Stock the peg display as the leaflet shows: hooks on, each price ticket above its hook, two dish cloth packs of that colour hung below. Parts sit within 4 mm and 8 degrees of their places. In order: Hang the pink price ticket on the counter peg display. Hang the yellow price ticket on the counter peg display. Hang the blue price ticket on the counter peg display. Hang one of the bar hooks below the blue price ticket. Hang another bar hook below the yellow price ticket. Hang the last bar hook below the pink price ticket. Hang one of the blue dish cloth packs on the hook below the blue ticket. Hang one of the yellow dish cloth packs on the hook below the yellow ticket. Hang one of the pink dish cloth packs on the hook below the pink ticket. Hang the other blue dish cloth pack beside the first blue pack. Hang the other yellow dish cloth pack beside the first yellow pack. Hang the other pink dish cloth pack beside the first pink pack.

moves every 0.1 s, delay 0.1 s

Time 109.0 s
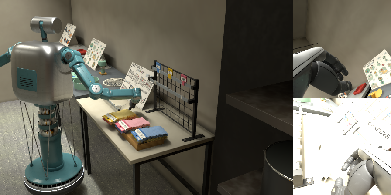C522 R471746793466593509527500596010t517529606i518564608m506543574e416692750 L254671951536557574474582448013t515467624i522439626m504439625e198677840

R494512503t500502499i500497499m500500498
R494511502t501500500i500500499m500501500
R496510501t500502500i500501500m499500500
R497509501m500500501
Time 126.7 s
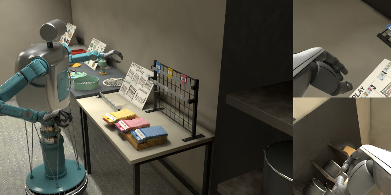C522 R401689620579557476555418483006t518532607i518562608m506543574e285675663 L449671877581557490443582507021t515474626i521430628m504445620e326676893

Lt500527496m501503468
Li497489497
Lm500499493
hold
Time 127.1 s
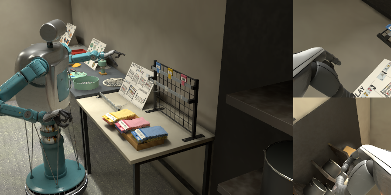C522 R401689620579557476555418483006t518532607i518562608m506543574e285675663 L449671877581557490443582507069t515510624i516395624m506457577e326676893

hold
L502509481500502504500t500497501i500503501
L503519462499504509500t500491501i500509501
L504526455499506512500t500489501i500511501
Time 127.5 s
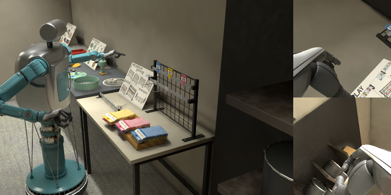C522 R401689620579557476555418483006t518532607i518562608m506543574e285675663 L449673874580559489441581508071t515512623i515395624m506456574e327678892

L504530458499507514500t500488501i500512500
L504533463499508515500t500491497i500513491
L504534466499509516500t500490491i500513485
L504535470498509517500t500489485i501511484
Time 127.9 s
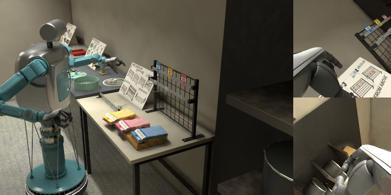C522 R401689620579557476555418483006t518532607i518562608m506543574e285675663 L450686856566573481428568513049t515498625i515411624m506456574e335683891

L504535473498509517500t500490485i501510490
L504534474498509517500t501489489i501510496
L504534476499509516500t501488495i501510499
L504535478499508516500t501490498i501508500
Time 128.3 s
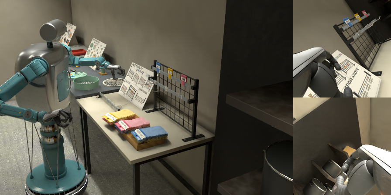C522 R401689620579557476555418483006t518532607i518562608m506543574e285675663 L451701843543586472416549522028t516484608i516426608m506456574e346678895

L504535479498508517500t502490499
L504535481498508517500t501493500i501505500
L504535482499508516500t501496500i500501500
L503536481499509516500t499504499i500504498
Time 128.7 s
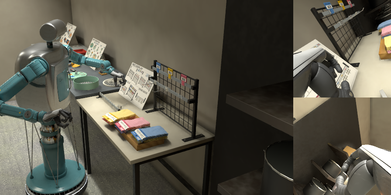C522 R401689620579557476555418483006t518532607i518562608m506543574e285675663 L452716834518593467409528531012t517472606i517434608m506456574e360674896

L503536481498509516500t500504500i500501500
L504537482498508516500t500499500
L504539484499507514500t500497499i500503499m500500499
L502540489500505510500t500499500i500501500m500500501
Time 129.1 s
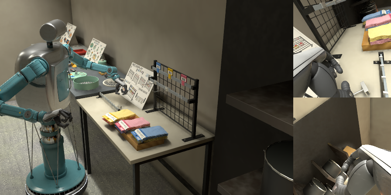C522 R401689620579557476555418483006t518532607i518562608m506543574e285675663 L453732827491593464410508542013t517474606i518436608m506456574e372683888

L501537494500503505500t500499500i500501500m500500501
L500523498t501496499i501504499m500500499
L500508499500500500500t500498500i500499500m500500501
L500501500i500499500
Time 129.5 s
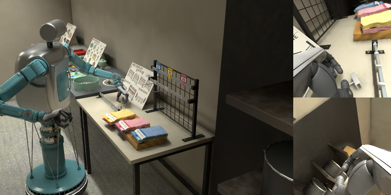C522 R401689620579557476555418483006t518532607i518562608m506543574e285675663 L453746823480591464412499547009t517471606i518437608m506457574e377690880

Lm500500501
hold
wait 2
L500500502
hold
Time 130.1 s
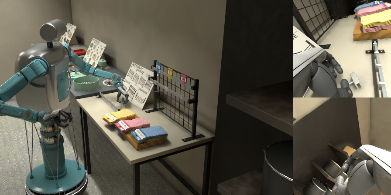C522 R401689620579557476555418483006t518532607i518562608m506543574e285675663 L453746823480591464412499547008t517470606i518437608m506457574e377690880

hold
hold
L499506499502502499500
L498511498503504497500
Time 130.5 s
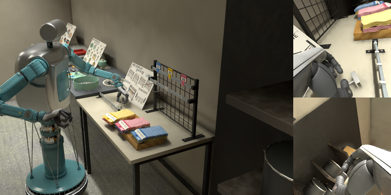C522 R401689620579557476555418483006t518532607i518562608m506543574e285675663 L453746824480591464412499547008t517470606i518437608m506457574e376690880

L498512497503503497500
L498511497502502499500
L498511496
L499509497
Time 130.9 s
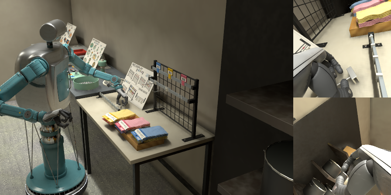C522 R401689620579557476555418483006t518532607i518562608m506543574e285675663 L452751823481593469414500551008t517470606i518437608m506457574e376691878

L499506498
hold
hold
Lt500498500i500503500
Lt500495500i500505500
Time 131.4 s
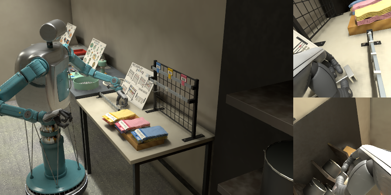C522 R401689620579557476555418483006t518532607i518562608m506543574e285675663 L452753822481593469414500551008t517470606i518437608m506457574e376693877

hold
Li500505500
Li500505500
Lt500499500i500505500
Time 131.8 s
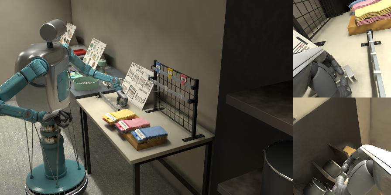C522 R401689620579557476555418483006t518532607i518562608m506543574e285675663 L452753822481593469414500551001t517465606i518442608m506457574e376693877

Lt500498500i501505500
Lt500498500i501505499
Lt500497500
Lt500497500i500502500
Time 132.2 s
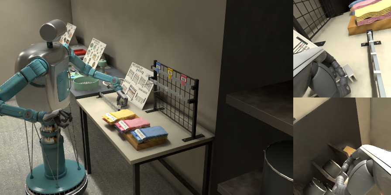C522 R401689620579557476555418483006t518532607i518562608m506543574e285675663 L452753822481593469414500551000t517463606i519448608m506457574e376693877

Lt500501499
Lt500499498i500503498m500500498
Lm500500497
Lt501497499i501504498m500500497
Lm500500497
Li501503499m500500497
Lt500498500i500502499m500500497
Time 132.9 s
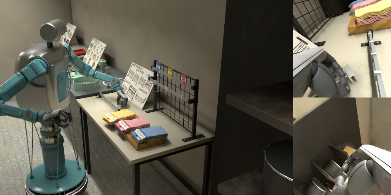C522 R401689620579557476555418483006t518532607i518562608m506543574e285675663 L452753822481593469414500551000t518463606i519449608m506457571e377693877

hold
Lm500499499
hold
L500502500
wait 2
L499496500
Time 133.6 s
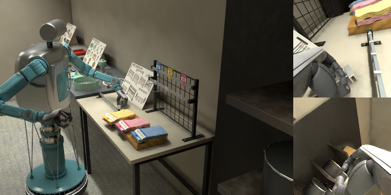C522 R401689620579557476555418483006t518532607i518562608m506543574e285675663 L452753822482593469414500551000t518463606i519449608m506456568e377693877

L499489500t500498499
L500476500m500500499
L501465500
L502459500500498500500
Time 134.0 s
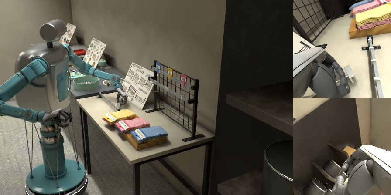C522 R401689620579557476555418483006t518532607i518562608m506543574e285675663 L452747822482593469414500551000t518463606i519449608m506456567e376691879

L503459501500495500500m500500501
L505466502501490500500
L507473502501485501500
L508479501501483501500
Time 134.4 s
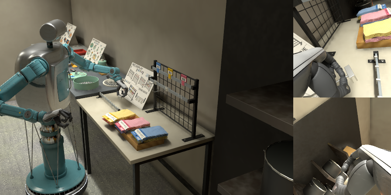C522 R401689620579557476555418483006t518532607i518562608m506543574e285675663 L453731822485594468409499541000t518463606i519449608m506456568e376685884

L509481501501483501500t501497499i501503498m500500499
L509482501501484501500t500497499i501504498
L509483501501485501500t500496499m500500498
L506490500501490500500t500498499i500503498
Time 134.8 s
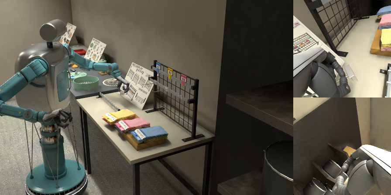C522 R401689620579557476555418483006t518532607i518562608m506543574e285675663 L457723823492594466402498518000t518463606i520449608m506456567e377684885

L503496500501496500500m500501500
Lm500500501
hold
Lm500500501
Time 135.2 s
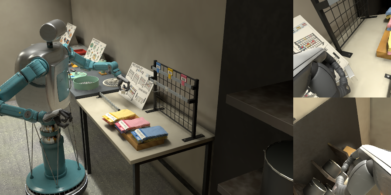C522 R401689620579557476555418483006t518532607i518562608m506543574e285675663 L459721823493594467401497512000t518463606i519449608m506456567e378684884

B500499501
B501496502
B503491503
B505485505
B506480508
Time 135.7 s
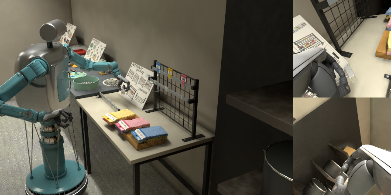C522 R402688619579557477555418484006t518532607i518562608m506543574e286675661 L458721822494594467401497511000t518463606i519449608m506456567e378684882

L500500499 B508476510
B509471511
B510467512
B512463514
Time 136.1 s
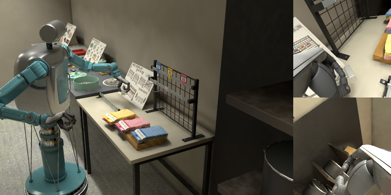C522 R409688610579557479555418485006t518532607i518562608m506543574e291675649 L459721815495594467400497508000t518463606i519449608m506456567e377684873

B513458516
B515454518
B516451519
B517448520
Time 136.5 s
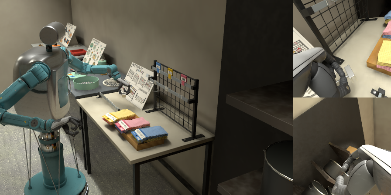C522 R420688596580557483556418488006t518532607i518562608m506543574e301675628 L461721803496594466400497504000t518463606i519449608m506456567e376684857

B518445521
B519442522
B520439523
B521437524
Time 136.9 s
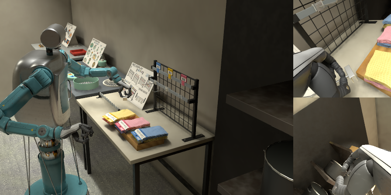C522 R437688577581557488557418492006t518532607i518562608m506543574e316675602 L464721786498594466400497497000t518463606i519449608m506456567e375684835

B521435525
B522434526
B522433526
B523432527
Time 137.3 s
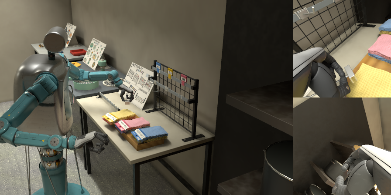C522 R458689557582557495557418496006t518532607i518562608m506543574e335675573 L469721768501594466401497489000t518463606i519449608m506456567e377684809

B523431527
B523430527
B523430526
B522431526
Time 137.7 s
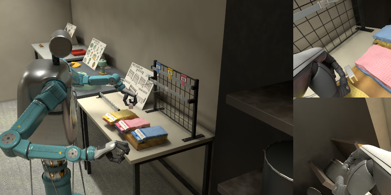C522 R483689537582557501557418501006t518532607i518562608m506543574e359675543 L476721748504594466402497481000t518463606i519449608m506456567e381684782

B522433526
B522434526
B522435525
B521436524
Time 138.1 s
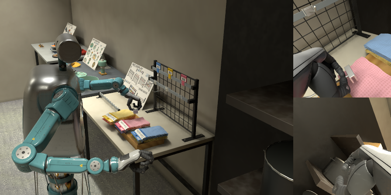C522 R508689520582557508557418505006t518532607i518562608m506543574e384675515 L484721729507594467404497473000t518463606i519449608m506456567e386684755

B520439524
B519442523
B518444522
B517447520
